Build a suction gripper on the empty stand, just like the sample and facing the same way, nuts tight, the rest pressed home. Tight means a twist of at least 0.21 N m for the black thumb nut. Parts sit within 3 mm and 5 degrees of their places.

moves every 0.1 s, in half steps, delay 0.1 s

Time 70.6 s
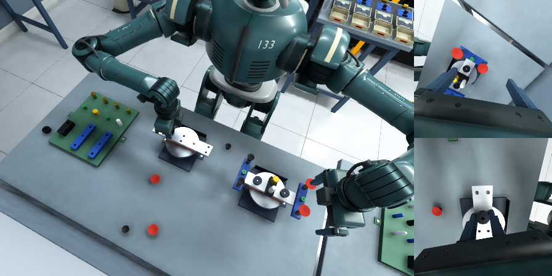C563 R479668339499600500525500597026e418625382 L576639273500600500490500401110e640606307

hold
R503500500499484499510e500492500
R503500500500462500500
R500500500500434500500
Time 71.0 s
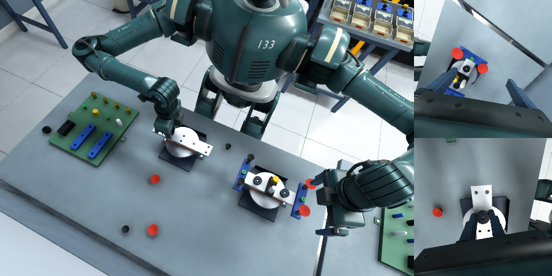C563 R479668339499600500523500597031e418624382 L576639273500600500490500401110e640606307

R500500500501408499500
R500500500501398499500
R500500500503396500500
R500500500503394500500
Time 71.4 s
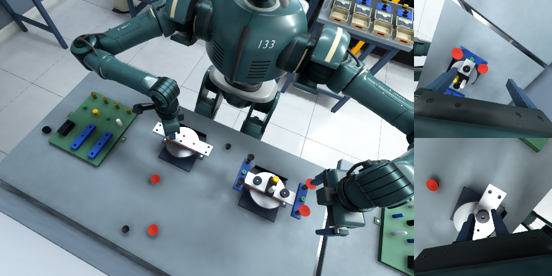C563 R479668339500600499462500592036e418623382 L576639273500600500490500401110e640606307

R500500500501394499500
R500500500501396499500
R500500500503396500500e497484497
R500500500503396500500
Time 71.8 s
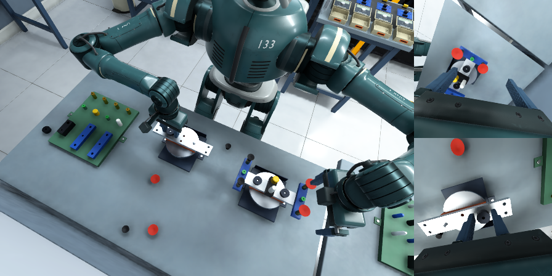C563 R479668339500600500407500537036e417622382 L576639273500600500490500401110e640606307

R500500500501394499500
R500500500501394499500
R500500500503396500500
R500500500503396500500
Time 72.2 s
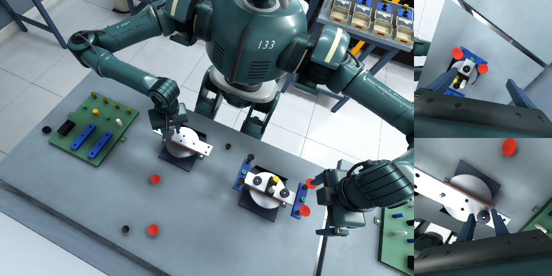C563 R479668339500600500409500459036e417620382 L576639273500600500490500401110e640606307

R500500500501396499500
R500500500501396499500
R500500500503396500500
R500500500503396500500
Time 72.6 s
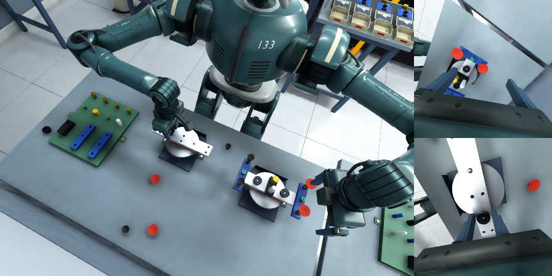C563 R479668339499600500465500406036e417619382 L576639273500600500490500401110e640606307

R499500499503394500500e497486500
R499498499501394499500
R500500500503396500500
R500500500503396500500
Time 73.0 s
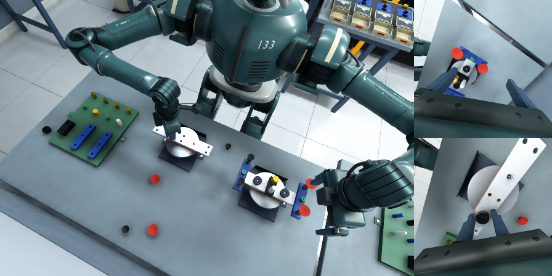C563 R479668339498600500543501410036e417617382 L576639273500600500490500401110e640606307

R500500500503396500500
R500500500503396500500
R500500500501410499479
R500500500500484500500
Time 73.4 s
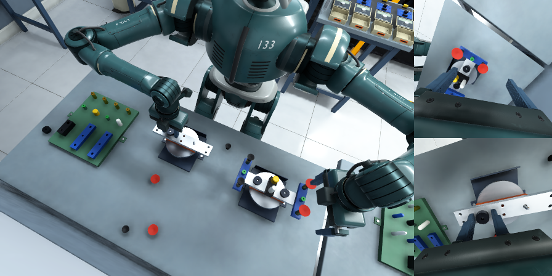C563 R479668339498600500594502467036e417616381 L576639273500600500490500401110e640606307

R500500500500566500500
R503500500497602500500e503502497
R503500500497610500500
R503500500497610500500
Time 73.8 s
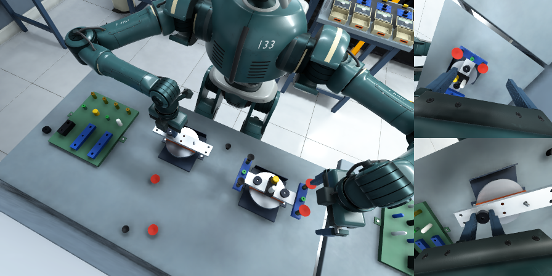C563 R479668339498600500583501444027e417617382 L576639273500600500490500401110e640606307

R503500500497610500500
R503500500497610500500
R503500500497610500500e501502499
R503500500497608500500
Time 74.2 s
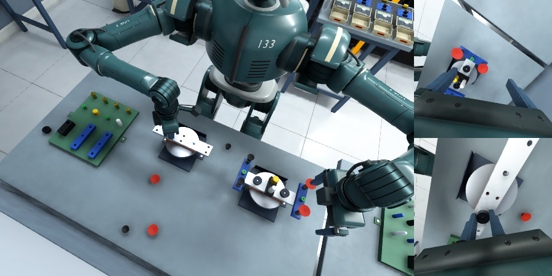C563 R479668339499600500514501401027e417618382 L576639273500600500490500401110e640606307

R503500500497608500500
R503500500497610500500
R503500500497610500500
R503498500496608501500e499502501
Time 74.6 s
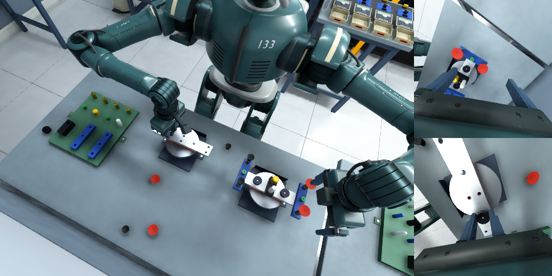C563 R479669339499600501437500423026e417619382 L576639273500600500490500401110e640606307

R503498500496608501500
R503498500496608501500
R503498500496610501500
R503498500497610503500
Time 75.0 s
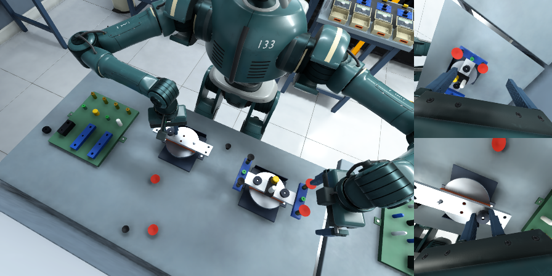C563 R479669339500600501400500494026e417621382 L576639273500600500490500401110e640606307

R503498500497606503500
R503498500497596503500e500498497
R503498500499578501500
R503498500500546500500
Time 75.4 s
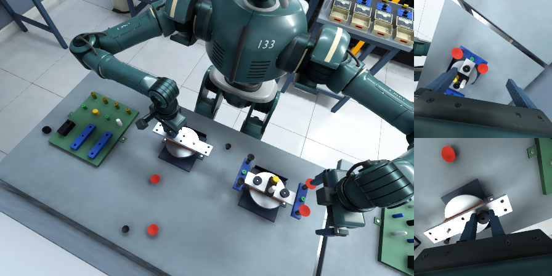C563 R479669339500600500431500572026e417622382 L576639273500600500490500401110e640606307

R503498500500516500500
hold
hold
R503498500500524500500
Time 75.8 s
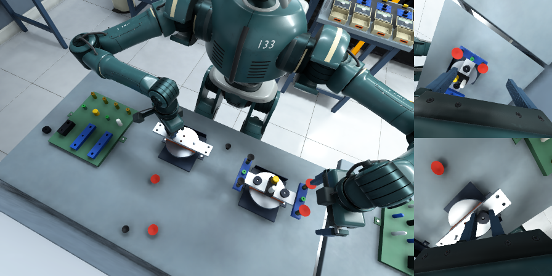C563 R479669339500600500441500581026e417622382 L576639273500600500490500401110e640606307

R503498500499544501500
R503498500499534501500
hold
hold
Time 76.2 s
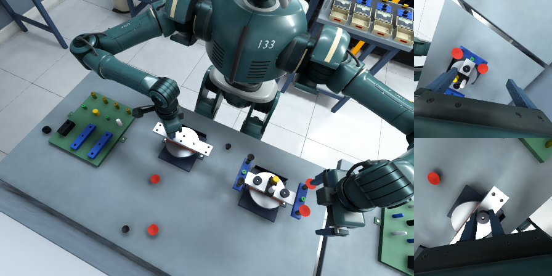C563 R479669339499600500459500591026e418623382 L576639273500600500490500401110e640606307

R503498500499524499500
R503498500499544499500
R503498500500534500500
hold
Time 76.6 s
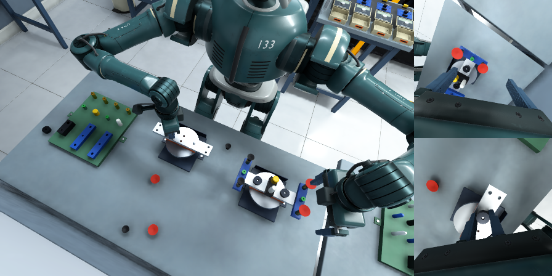C563 R479669339499600500475500597026e418623382 L576639273500600500490500401110e640606307

hold
R501498499500502500510
hold
hold
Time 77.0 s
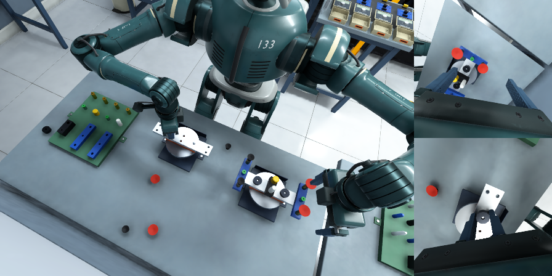C563 R479669339499600500481500598032e418623382 L576639273500600500490500401110e640606307

hold
hold
hold
R496482501
R483468503500504500500
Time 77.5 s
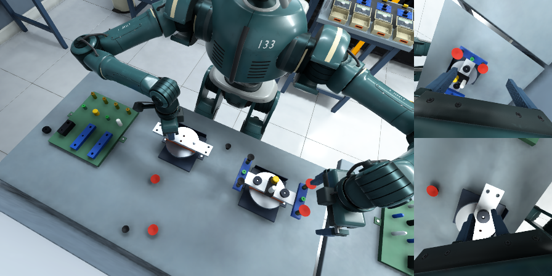C563 R479668339499600500481500598036e418623382 L576639273500600500490500401110e640606307

R448478505500512500500
R412498506500518500504
R395510509500522500500
R391514511500522500500
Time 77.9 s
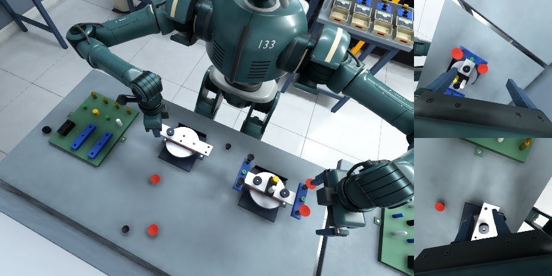C563 R465665340499600500491500600040e414620391 L576639273500600500490500401110e640606307

R391514511500522500500
R393514509500524500500
R391516508500524500500
R391516508500522500500
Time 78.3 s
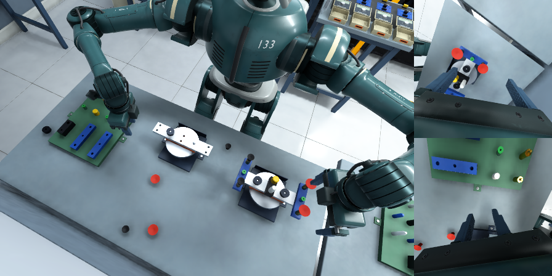C563 R441668342500600500509500600040e410619409 L576639273500600500490500401110e640606307

R393514509500522500500
R393514509500522500500
R391516508501524501500e499488524
R391516508500524503500
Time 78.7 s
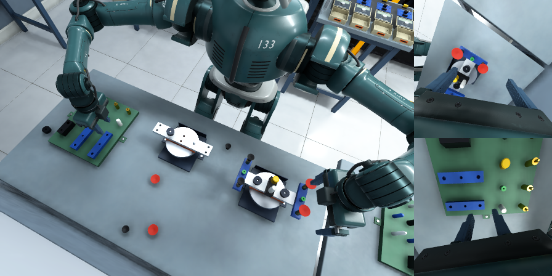C563 R417671344501600500526500597040e409618419 L576639273500600500490500401110e640606307

R393514509499522501500
R394514508500522500500
R393514506500524500500
R394516505499524501500
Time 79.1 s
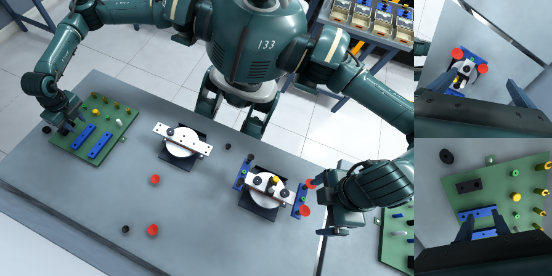C563 R390675346501600500545500589040e409617419 L576639273500600500490500401110e640606307

R394516508499522501500
R395514506500522500500
R405516505500520500500
R424518503500516503500
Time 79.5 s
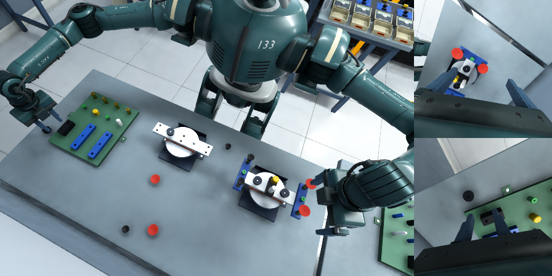C563 R369678348501600500558500582040e409619413 L576639273500600500490500401110e640606307

R451520502500512503500
R476520499
R491512497
R499504499
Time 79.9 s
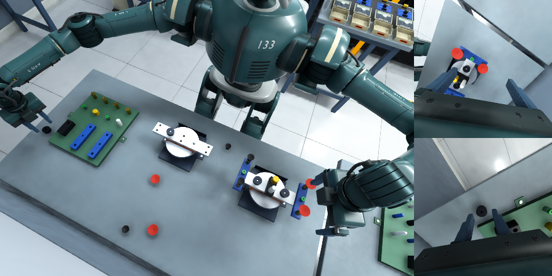C563 R359682348500600500563500577040e410620404 L576639273500600500490500401110e640606307

R501500499500502500500
hold
R501500499500500500500
hold
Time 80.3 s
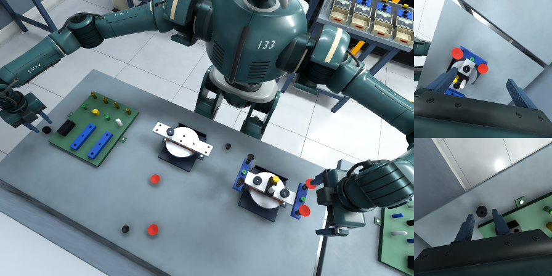C563 R359682348500600500564500577040e410621403 L576639273500600500490500401110e640606307

hold
hold
R499504499
R499510499
R500512497
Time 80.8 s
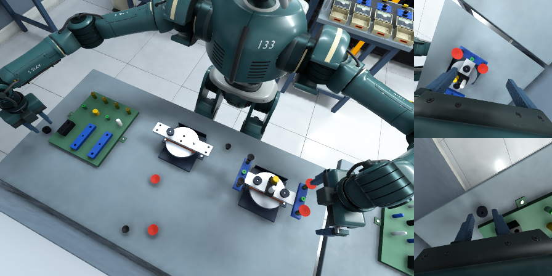C563 R359683348500600500564500577040e410621403 L576639273500600500490500401110e640606307

R499510496
R500510497
R499512499
R500512500
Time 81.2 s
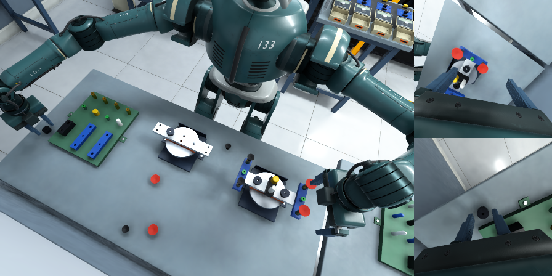C563 R359685347500600500564500577040e411622402 L576639273500600500490500401110e640606307

R501512499
R501510499
R499510499
R499512499
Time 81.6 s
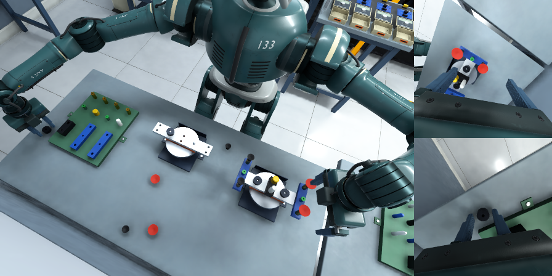C563 R359688347500600500564500577040e411623401 L576639273500600500490500401110e640606307

R500508500
hold
hold
R500500500500500500475
hold
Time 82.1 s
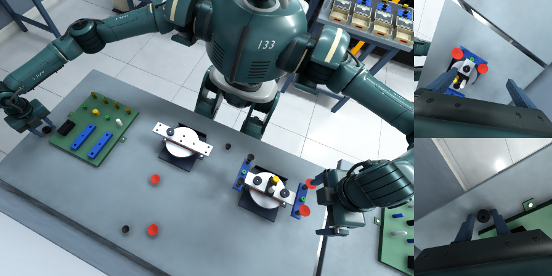C563 R359689347500600500564500577040e411623401 L576639273500600500490500401110e640606307

hold
hold
hold
hold
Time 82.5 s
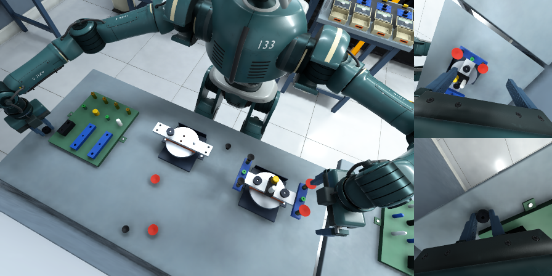C563 R359689347500600500564500577027e411623401 L576639273500600500490500401110e640606307

R500488500
R501474499500498500500
R506464500500490500500
R511464500500480500500
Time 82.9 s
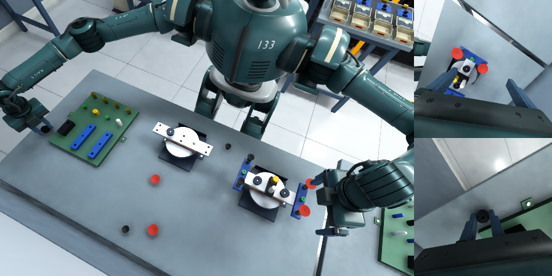C563 R359687347500600500563500577027e411622401 L576639273500600500490500401110e640606307

R518468498500472500500
R523474497500466500500
R525480497501462499500
R530484496501462499500
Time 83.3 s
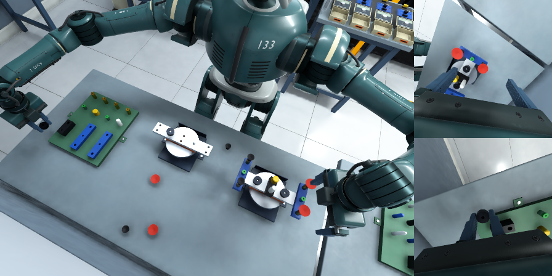C563 R363680347499600500546500589027e410620406 L576639273500600500490500401110e640606307

R531488497500464500500
R531492497500464500500
R532494496500462497500
R534494494500462497500
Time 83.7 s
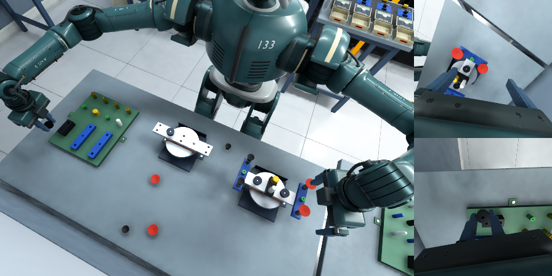C563 R370677346499600500520500598027e409619410 L576639273500600500490500401110e640606307

R534494497500464500500
R534496497500464500500
R532496496500462500500
R532494496501462499500
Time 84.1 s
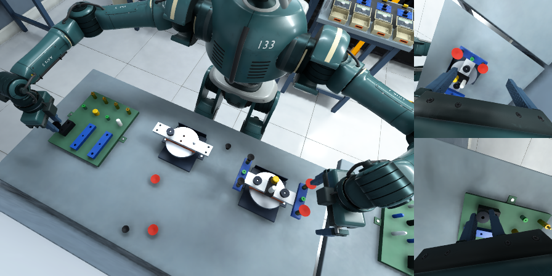C563 R377676345499600500491500600027e409618414 L576639273500600500490500401110e640606307

R534494497501464499500
R534494494499464499500
R532496496499462499500
R532496496500462500500
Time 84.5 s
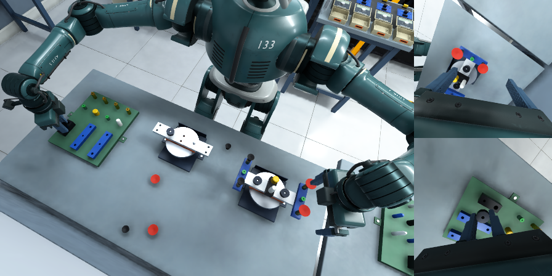C563 R385675344499600500463500593027e409618416 L576639273500600500490500401110e640606307

R534494497501464499500
R534494497501464499500e499488501
R532494496500464500500e499488501
R532494496500462500500e500498503
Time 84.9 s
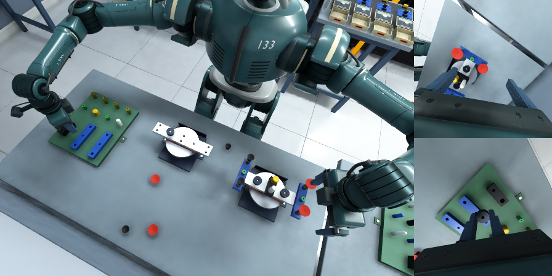C563 R392674343500600500438499579027e409617417 L576639273500600500490500401110e640606307

R534496494499462499500
R534494494499462499500
R532494496501464499500
R532494496501464499500
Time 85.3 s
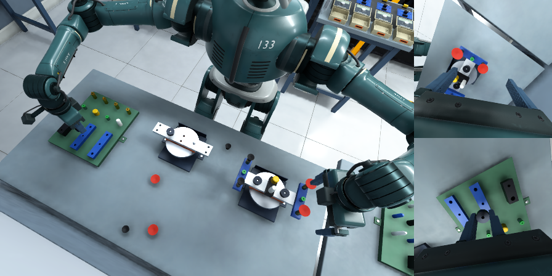C563 R400672342499600500418500557027e409616417 L576639273500600500490500401110e640606307

R534496494500462500500
R532494496500462500500
R534494497500464500500
R535494495499464499500
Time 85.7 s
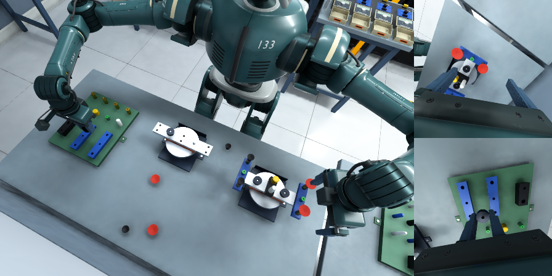C563 R407671341499600500405499532027e409616417 L576639273500600500490500401110e640606307

R532496496501464499500
R532496496501462499500
R532494496500462500500
R532494496500464500500
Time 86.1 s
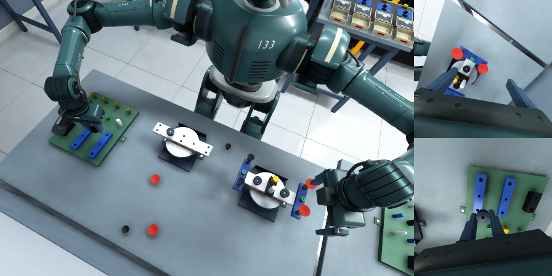C563 R415670340500600500400500504027e409617416 L576639273500600500490500401110e640606307

R534496494500464500500
R534496494499462499500
R534494497500462497500
R534494497501464499500
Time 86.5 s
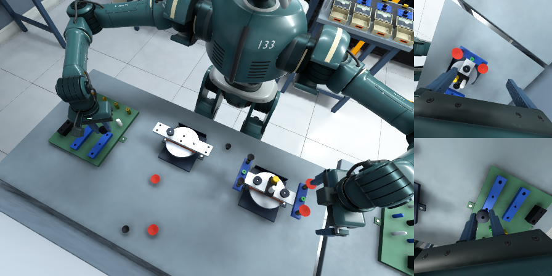C563 R422669339499600499403499475027e409617414 L576639273500600500490500401110e640606307

R532494496500464500500
R532496496500462500500
R534496494500462500500
R534494494500464500500e500492486
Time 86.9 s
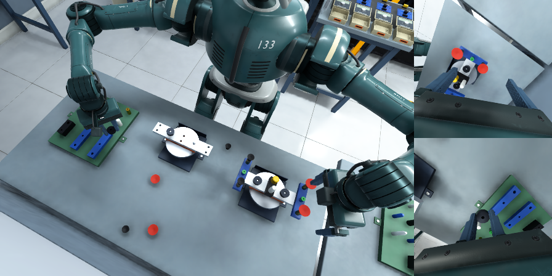C563 R429668338500600499414499449027e409617412 L576639273500600500490500401110e640606307

R534494497501464499500
R534494497501462499500
R532496496500462500500
R534494494499464499500
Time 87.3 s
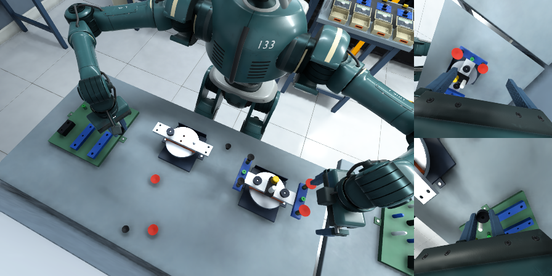C563 R437667337500600500432500426027e409616408 L576639273500600500490500401110e640606307

R535494495499464499500
R532494496500464500500
R532496496500462500500
R534496494501462499500
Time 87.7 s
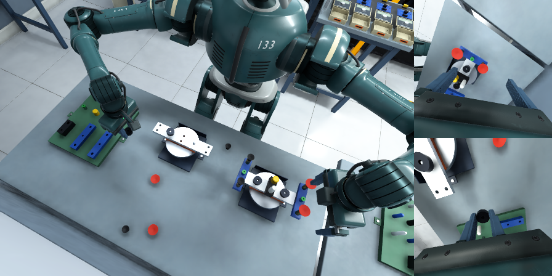C563 R444666336500600499455499411027e410617404 L576639273500600500490500401110e640606307

R532494496501464499500
R534494497500464500500
R535496495500462500500
R534496494500462500500
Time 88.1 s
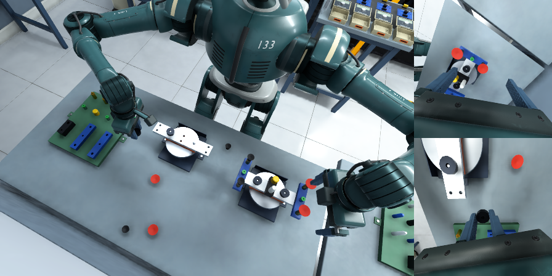C563 R452665336500600499483499402027e411617399 L576639273500600500490500401110e640606307

R532494496500464500500
R534494497500464500500
R534496497501462499500
R532496496501462499500
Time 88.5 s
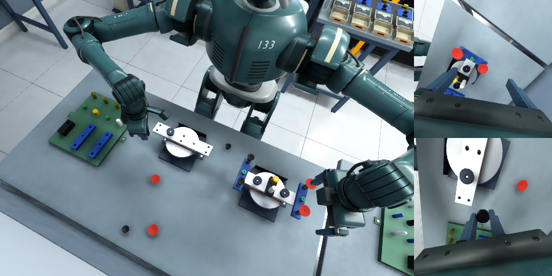C563 R459663335500600499511499401027e412617394 L576639273500600500490500401110e640606307

R534494494500464500500
R535494495500464500500
R534494497500462500500
R532494496500462497500
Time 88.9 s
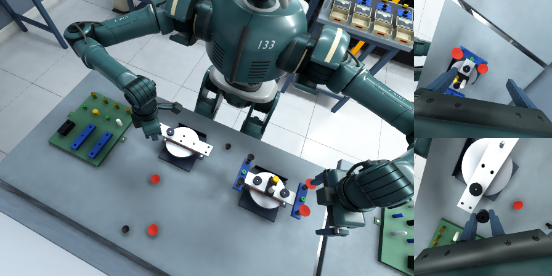C563 R467662334501600499539499408027e414618388 L576639273500600500490500401110e640606307

R534496494501464499500
R534496494500464500500
R532494496500462500500e513490473
R534494497500462500500
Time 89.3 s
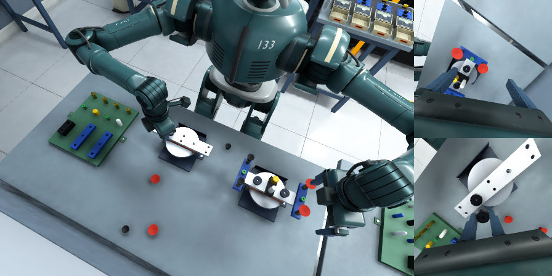C563 R474661333501600500564499423027e417618382 L576639273500600500490500401110e640606307

R534494497500464500500
R534496497501464499500
R534496494501464499500
R531494494499466499500
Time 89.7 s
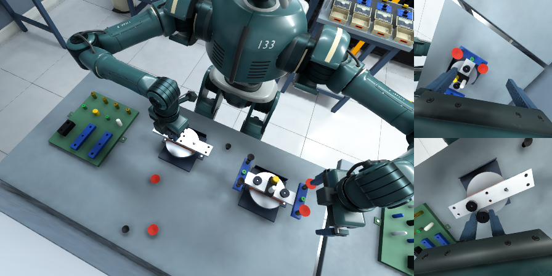C563 R482660332501600500583499444027e420616375 L576639273500600500490500401110e640606307

R518496498499478499500
hold
R500500500
hold
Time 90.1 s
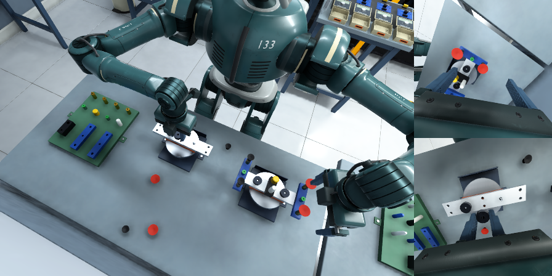C563 R486660331502600500591498459027e422616372 L576639273500600500490500401110e640606307

R503500500501498501500
R514498497501484501500
R527496496500470500500
R534496497500464500500
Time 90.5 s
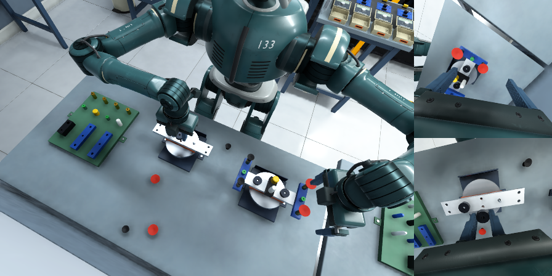C563 R488659331501600501594499467027e423616371 L576639273500600500490500401110e640606307

R534496497500462500500
R534498494500462500500
R532500496499464499500
R527506496499470499500
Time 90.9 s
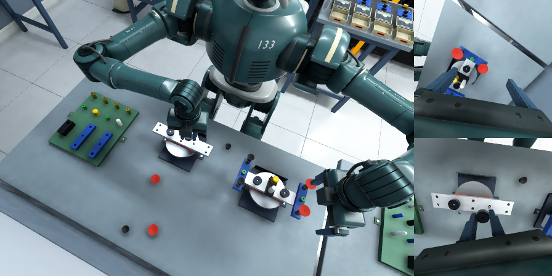C563 R496659330501600501600499495027e428616365 L576639273500600500490500401110e640606307

R518512498500476500500
R510516499
R503516500
R500510500
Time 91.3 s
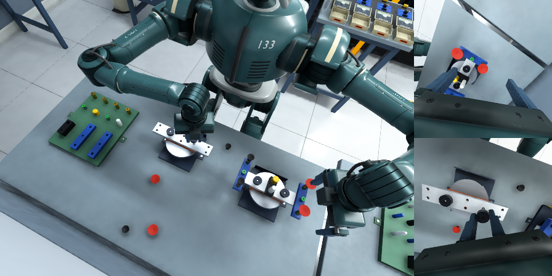C563 R499662330501600501600499509027e431617362 L576639273500600500490500401110e640606307

hold
R500500500
hold
R500500500500498500500
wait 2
